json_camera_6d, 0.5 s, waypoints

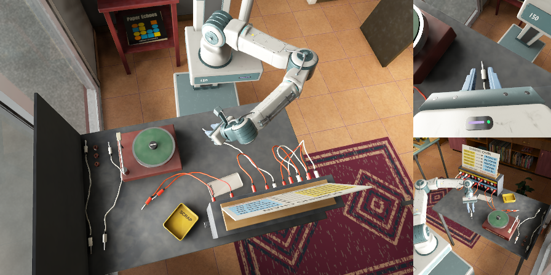R 18 -30 1053, -48 -4 88, 64 -70 32, 27. Camera 1020, 5 -38 -93
{"arm": {"position": [0.018, -0.030, 1.053], "rotation": [-0.603, -0.712, -0.360, 0.639, -0.701, 0.317], "gripper": 0.027}}

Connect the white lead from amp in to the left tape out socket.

{"arm": {"position": [0.021, -0.014, 1.095], "rotation": [-0.739, -0.497, -0.455, 0.354, -0.861, 0.365], "gripper": 0.027}}
